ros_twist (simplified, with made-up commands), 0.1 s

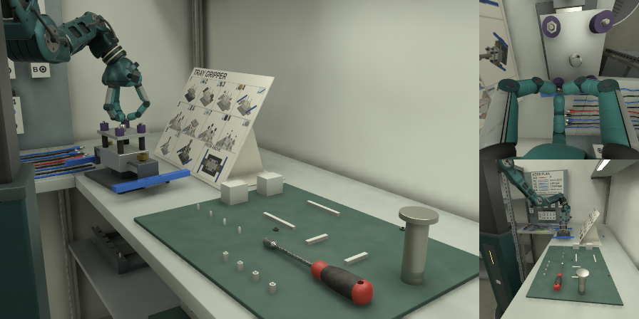R 503 -274 146, -1 0 -100, 21 98 0, 12, tips 0 -15 136, 13 7 136, -12 7 136. Base. Camera -734 -200 361, 92 -29 -26, -30 -95 0

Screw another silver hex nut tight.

twist: {linear: {x: 0.000, y: 0.000, z: 0.000}, angular: {x: 0.01, y: 0.03, z: 2.09}}
gripper: {position: 0.012}
thumb: {thumb_x: 0.000, thumb_y: -0.001, thumb_z: 0.010}
index: {index_x: 0.000, index_y: 0.000, index_z: 0.000}
middle: {middle_x: 0.000, middle_y: 0.000, middle_z: 0.000}
cmd_vel: {linear: {x: 0.000, y: 0.000}, angular: {z: 0.00}}
